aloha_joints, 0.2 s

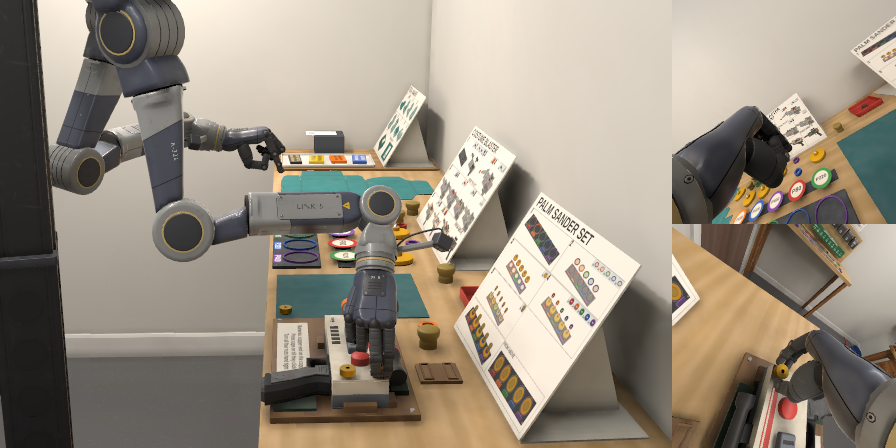R joints 44 17 -35 76 -26 -98 101, 394 -427 65, 1 0 -100, -39 -92 0, 19, tips 13 31 124, 24 65 126, 7 65 125, -10 43 56, -22 42 51. L joints 26 -20 16 112 78 -58 -79, 410 274 220, 62 -16 -76, -74 20 -65, 0, tips 21 -44 80, 17 -48 125, 6 -44 74, -10 -40 66, -22 -39 59. Torso joints 797. Base. Camera -35 -1525 614, 30 92 -27, 95 -30 1
[0.454, -0.352, 0.282, 1.960, 1.370, -1.006, -1.371, 0.00, 0.021, -0.044, 0.080, 0.017, -0.048, 0.125, 0.006, -0.044, 0.074, -0.010, -0.040, 0.066, -0.022, -0.039, 0.059, 0.760, 0.302, -0.616, 1.321, -0.460, -1.705, 1.766, 0.20, 0.013, 0.031, 0.124, 0.024, 0.065, 0.126, 0.007, 0.065, 0.125, -0.010, 0.043, 0.056, -0.022, 0.042, 0.051, 0.797, 0.000, 0.000, 0.000]

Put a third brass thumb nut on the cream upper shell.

[0.455, -0.355, 0.284, 1.961, 1.374, -1.008, -1.373, 0.00, 0.021, -0.044, 0.081, 0.017, -0.048, 0.124, 0.006, -0.044, 0.075, -0.010, -0.040, 0.066, -0.022, -0.039, 0.060, 0.908, 0.136, -0.649, 1.486, -0.542, -1.431, 1.344, 0.26, 0.014, 0.026, 0.124, 0.024, 0.068, 0.126, 0.007, 0.068, 0.125, -0.010, 0.043, 0.056, -0.022, 0.042, 0.051, 0.797, 0.000, 0.000, 0.000]
